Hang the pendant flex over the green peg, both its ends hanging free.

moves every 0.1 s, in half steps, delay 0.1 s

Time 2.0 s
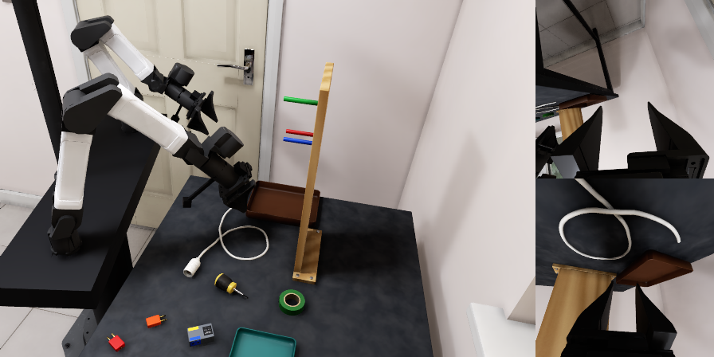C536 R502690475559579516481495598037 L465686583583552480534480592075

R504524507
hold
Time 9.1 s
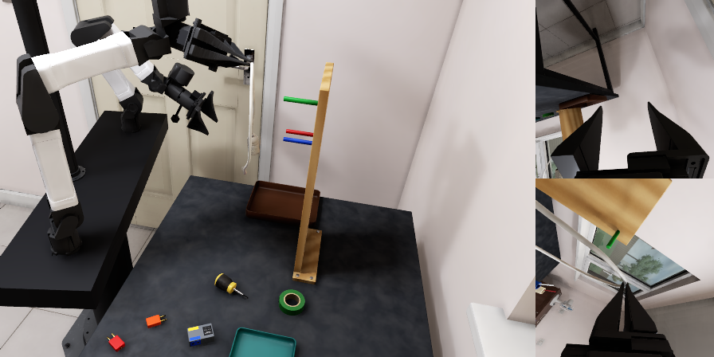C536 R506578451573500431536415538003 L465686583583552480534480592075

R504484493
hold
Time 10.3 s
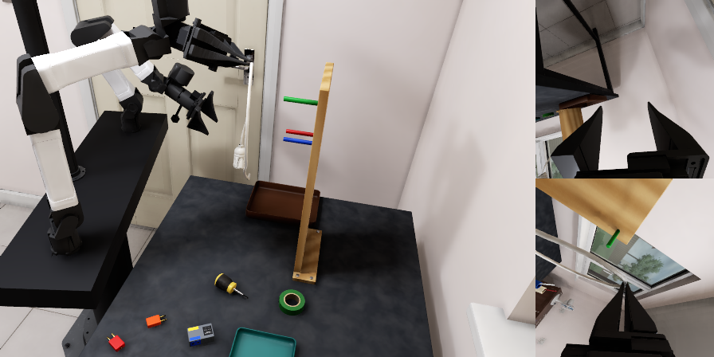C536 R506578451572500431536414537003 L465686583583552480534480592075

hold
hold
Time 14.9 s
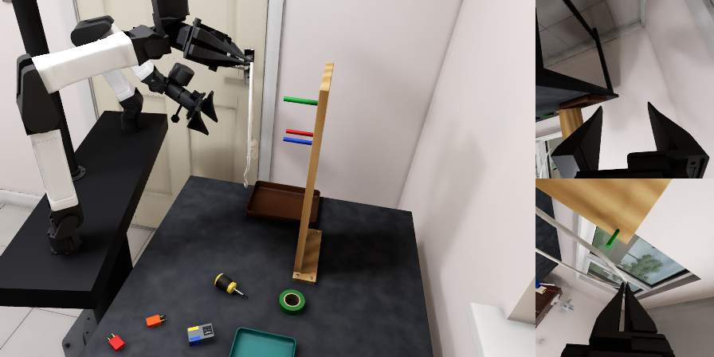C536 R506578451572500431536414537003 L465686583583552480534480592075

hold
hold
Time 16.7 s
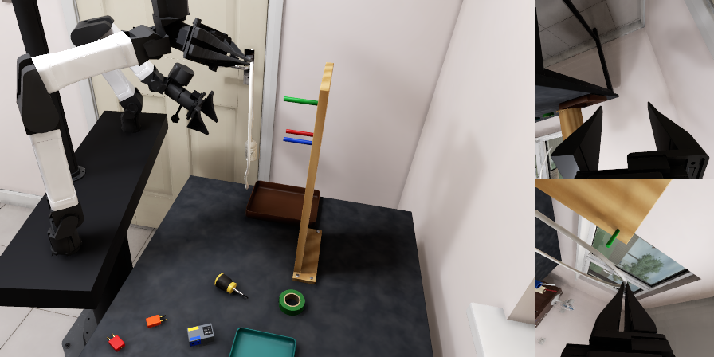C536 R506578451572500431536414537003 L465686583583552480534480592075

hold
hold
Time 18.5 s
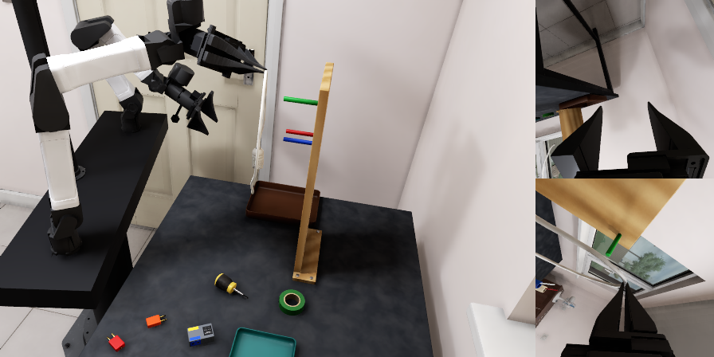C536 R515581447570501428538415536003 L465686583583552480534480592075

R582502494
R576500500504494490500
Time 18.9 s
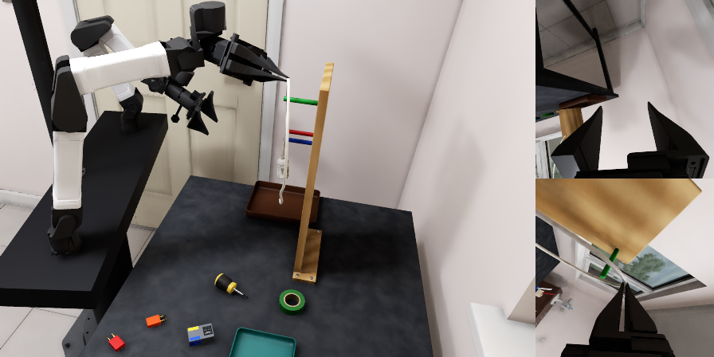C536 R526584445570501429537415536003 L465686583583552480534480592075

R547516517496496493500
R536520517491496495500
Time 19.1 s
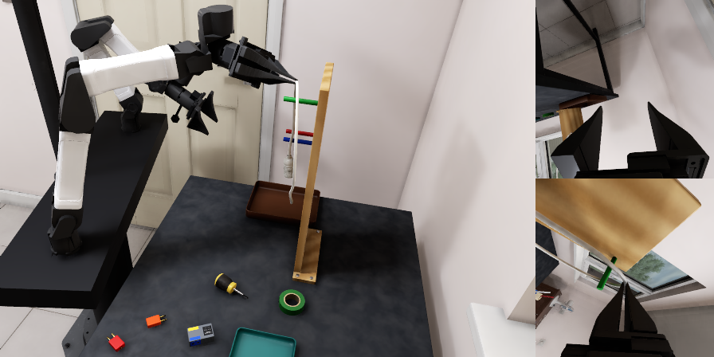C536 R530586446570500429537415537003 L465686583583552480534480592075

R526520516491498495500
R519528515488498495500
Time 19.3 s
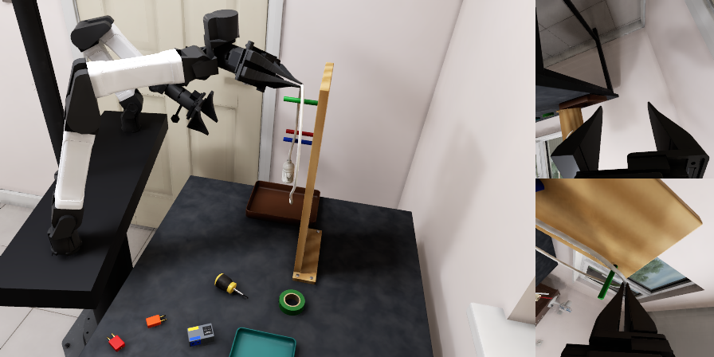C536 R532587447571498429536415539003 L465686583583552480534480592075

R517538514487498499500
R515542511487498499500
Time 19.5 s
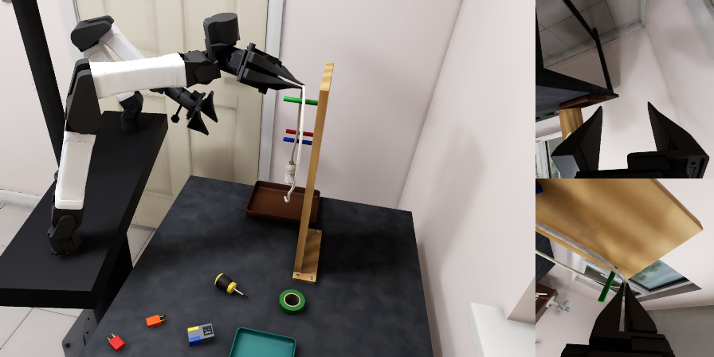C536 R533589448571496430536416540003 L465686583583552480534480592075

R510536510487498499500
R507524510
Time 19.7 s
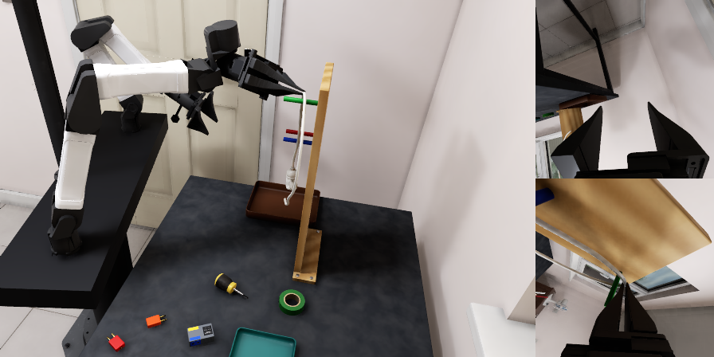C536 R533592448571495430537418543003 L465686583583552480534480592075

R507518510
R507514510494498500500
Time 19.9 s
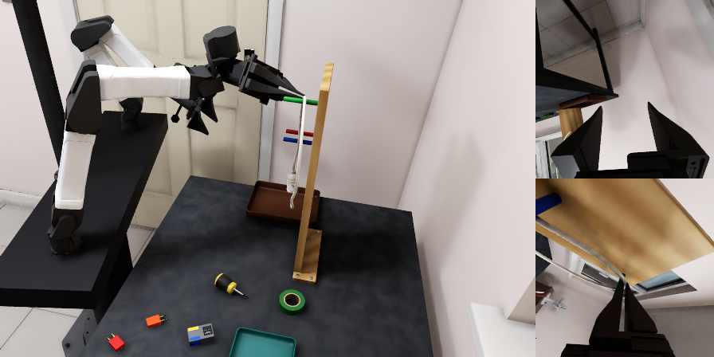C536 R534594448571493430536418544003 L465686583583552480534480592075

hold
hold
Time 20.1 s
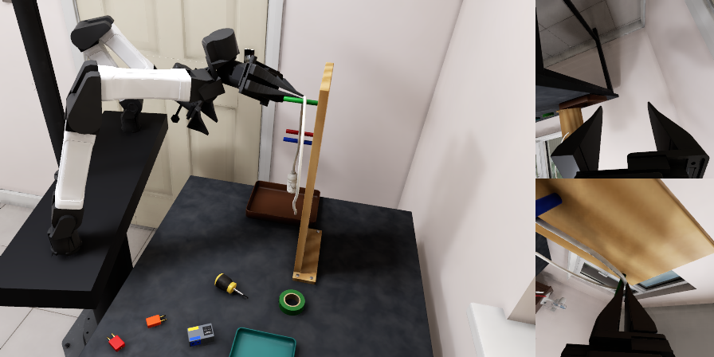C536 R534593448571492430535418545003 L465686583583552480534480592075

hold
R506518508
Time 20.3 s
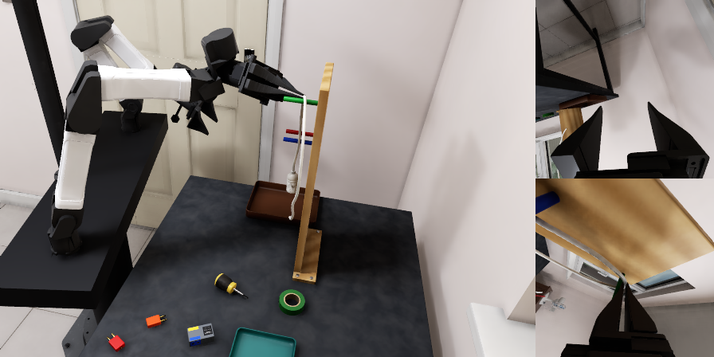C536 R534593448571492430535418545003 L465686583583552480534480592075

hold
hold
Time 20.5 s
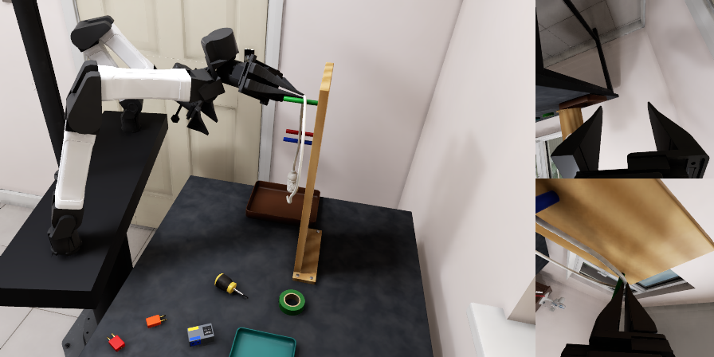C536 R534593448571492430535418545003 L465686583583552480534480592075

hold
hold
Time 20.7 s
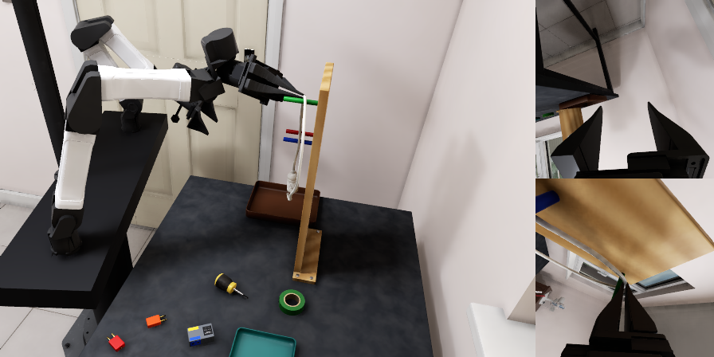C536 R534593448571492430535418545003 L465686583583552480534480592075

hold
hold
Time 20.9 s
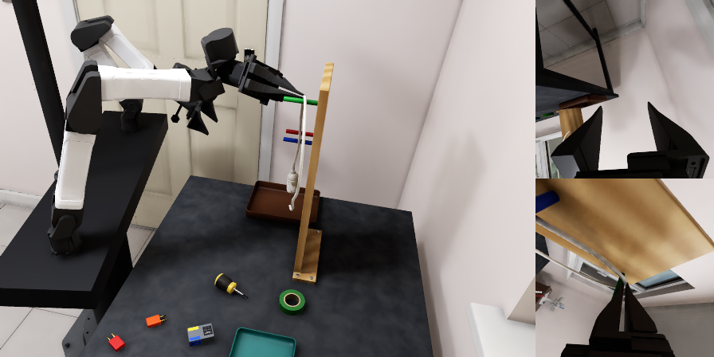C536 R534593448571492430535418545003 L465686583583552480534480592075

hold
hold
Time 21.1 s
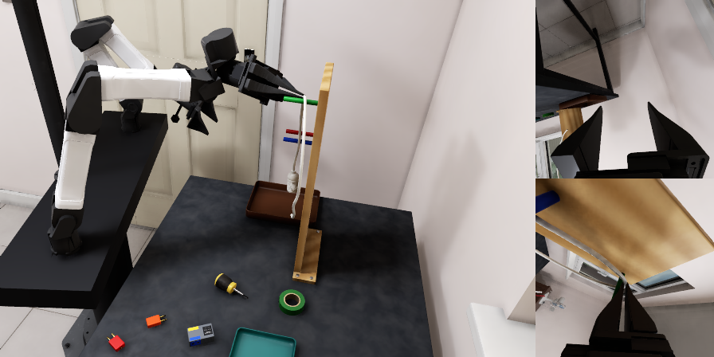C536 R534593448571492430535418545003 L465686583583552480534480592075

hold
hold
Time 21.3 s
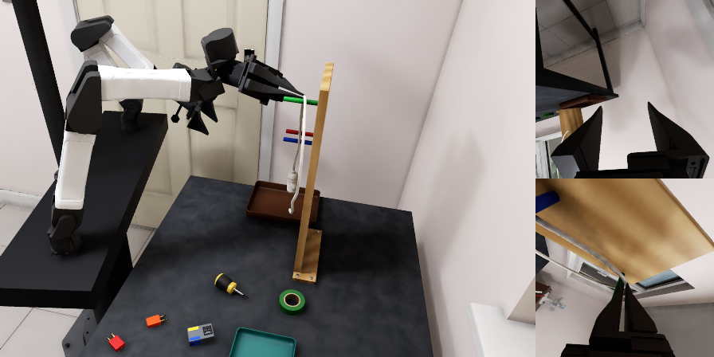C536 R534593448571492430535418545003 L465686583583552480534480592075

hold
hold
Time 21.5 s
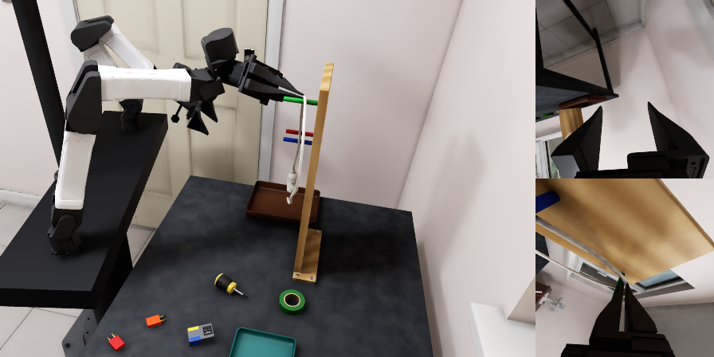C536 R534593448571491430535418545003 L465686583583552480534480592075

hold
hold
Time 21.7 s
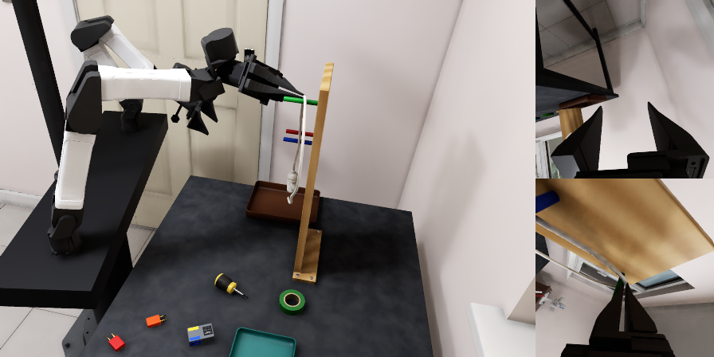C536 R534593448571491430535418545003 L465686583583552480534480592075

hold
hold
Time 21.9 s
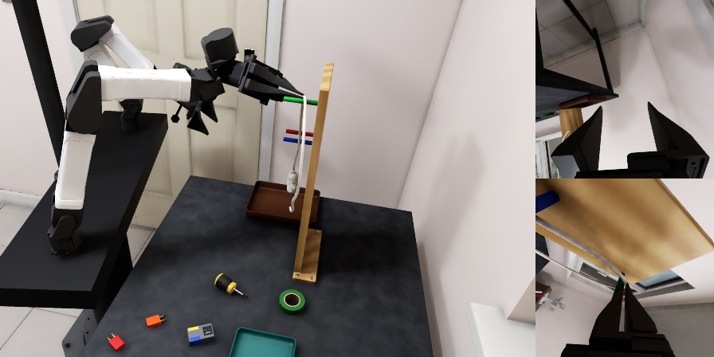C536 R534593448571491430535418545003 L465686583583552480534480592075

hold
hold
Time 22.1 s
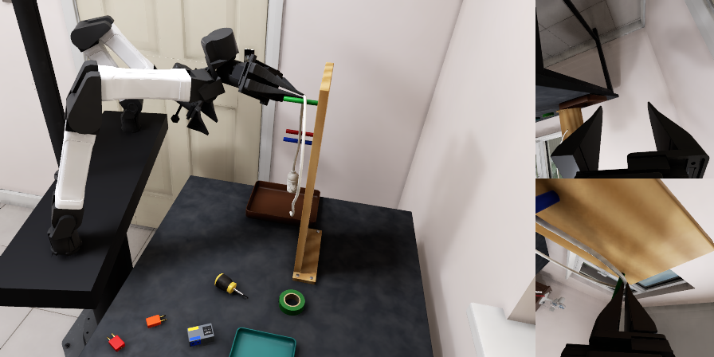C536 R534593448571491430535418545003 L465686583583552480534480592075

hold
hold
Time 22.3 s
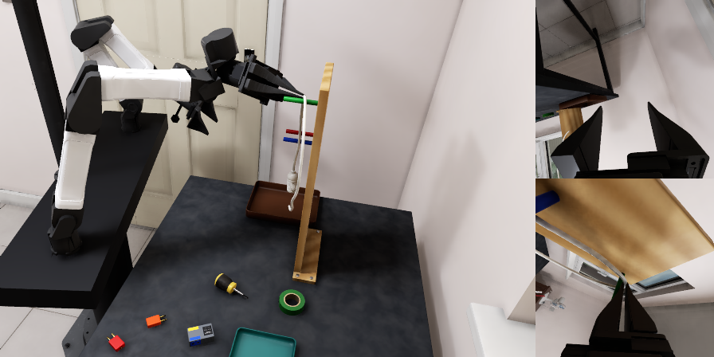C536 R534593448571491430535418545003 L465686583583552480534480592075

hold
hold
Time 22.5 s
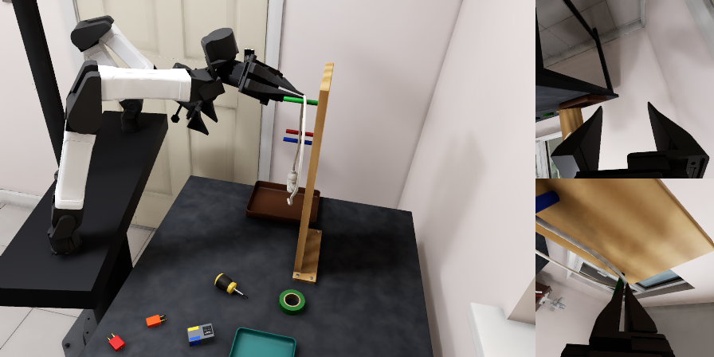C536 R534593448571491430535418545003 L465686583583552480534480592075

hold
hold
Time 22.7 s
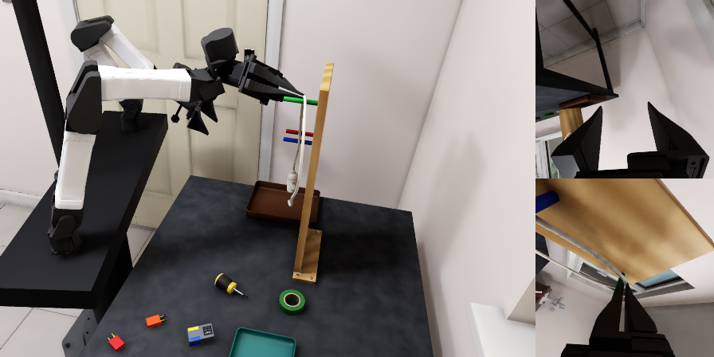C536 R534593448571491430535418545003 L465686583583552480534480592075

hold
hold
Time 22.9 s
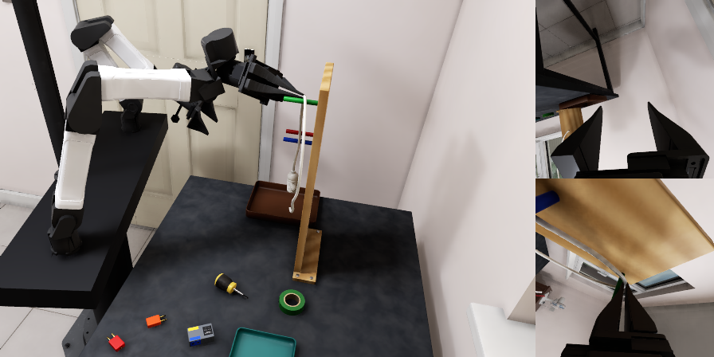C536 R534593448571491430535418545003 L465686583583552480534480592075

hold
hold
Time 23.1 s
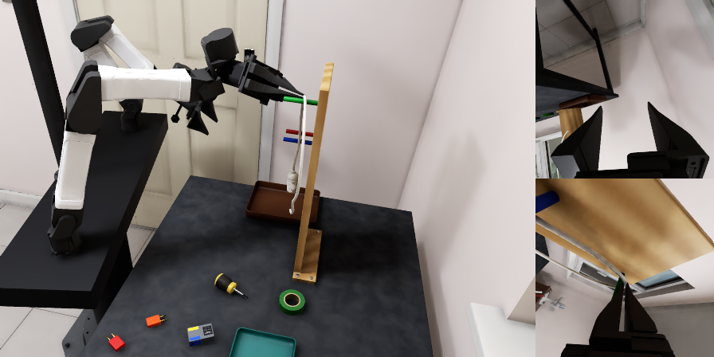C536 R534593448571491430535418545003 L465686583583552480534480592075

hold
hold
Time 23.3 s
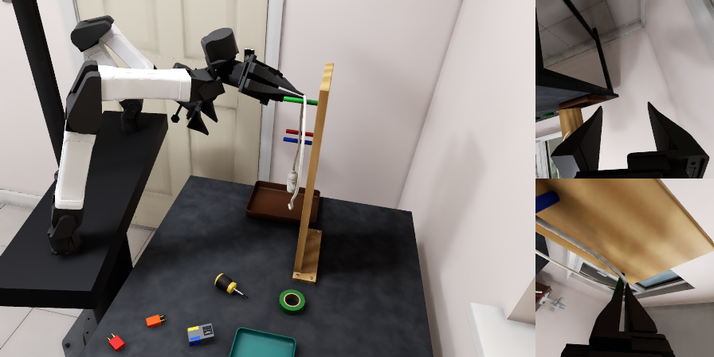C536 R534593448571491430535418545003 L465686583583552480534480592075

hold
R506518508497498503510
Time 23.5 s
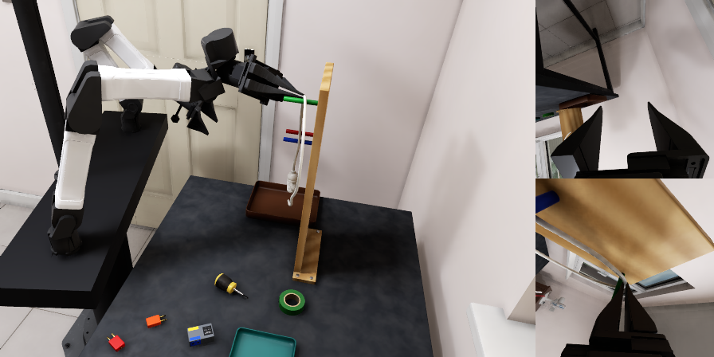C536 R534593448571491430535418545003 L465686583583552480534480592075

R506518508497498503503
R506518508497498503507
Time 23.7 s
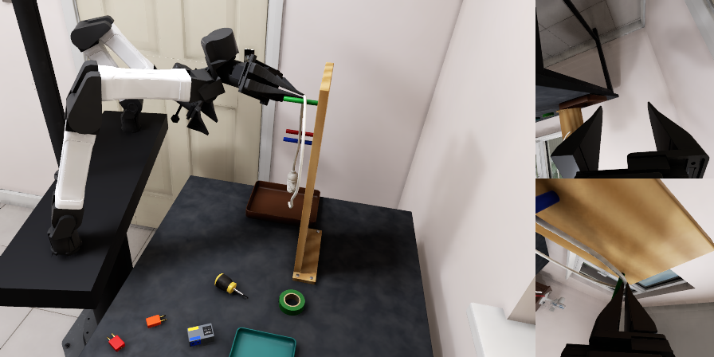C536 R534593448571491430535418545007 L465686583583552480534480592075

R506518508
hold
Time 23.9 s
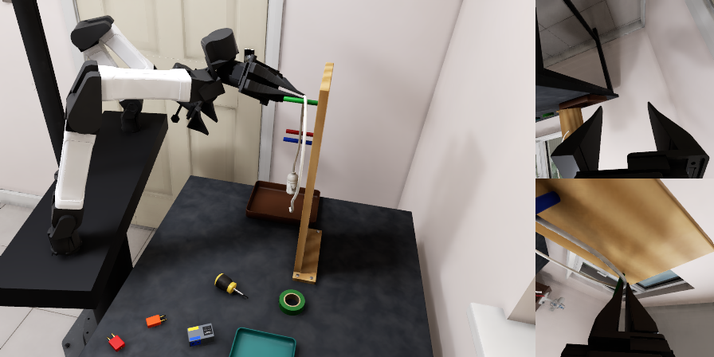C536 R534593448571491430535418546013 L465686583583552480534480592075

hold
R506516508497498503509
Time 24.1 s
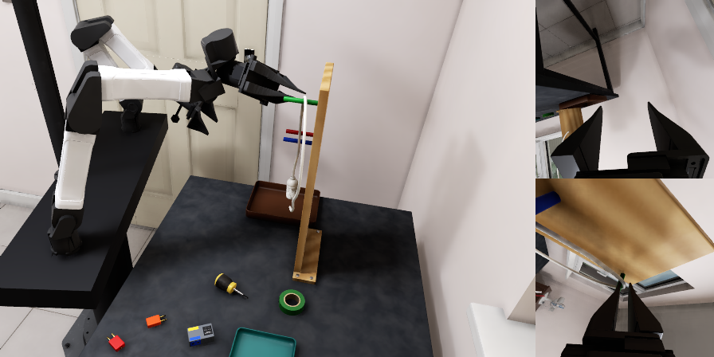C536 R534593448571491430535418546013 L465686583583552480534480592075

R503516508
R502516510497498503503
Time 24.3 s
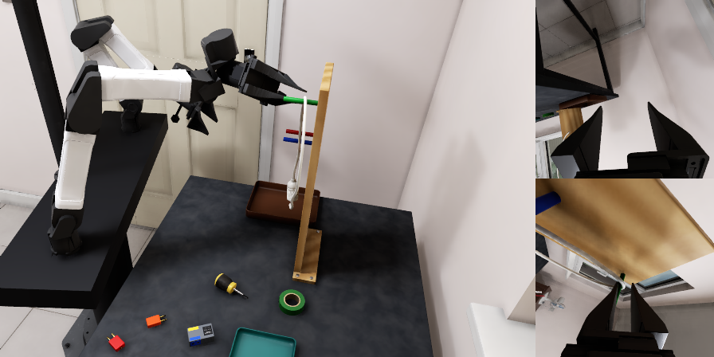C536 R534593448571491430535418546022 L465686583583552480534480592075

R491516516
R478516523499498501503
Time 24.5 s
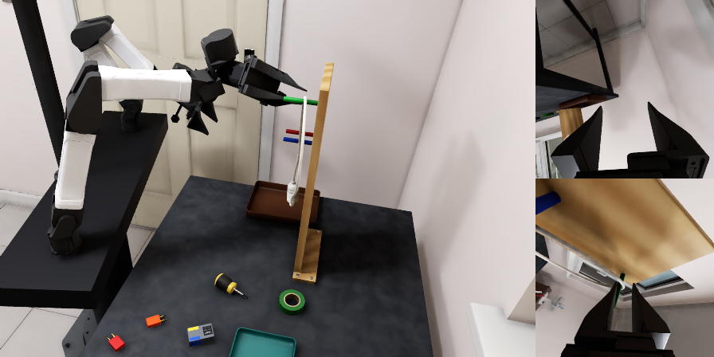C536 R534594448571491430535419546025 L465686583583552480534480592075

R456512533
R430500534500500500513
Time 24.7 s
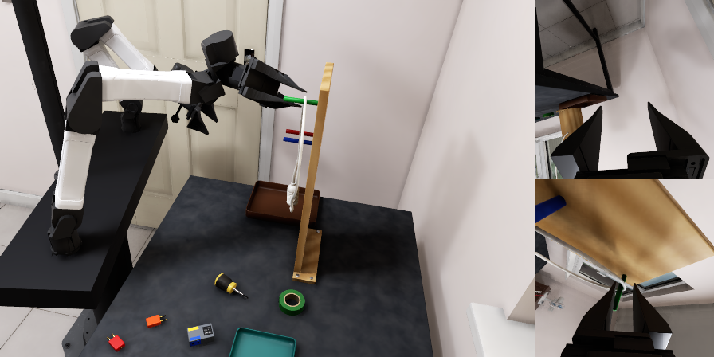C536 R533596450572492431536419547028 L465686583583552480534480592075

R398482525
R372464512504502493513
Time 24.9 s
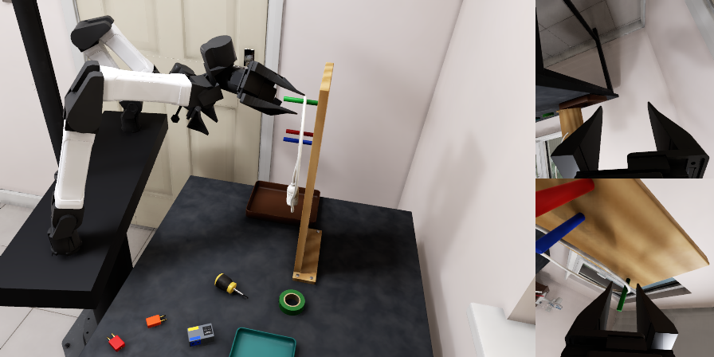C536 R530601453573493432538422549041 L465686583583552480534480592075

R354456498505504488500
R348462490505506488505
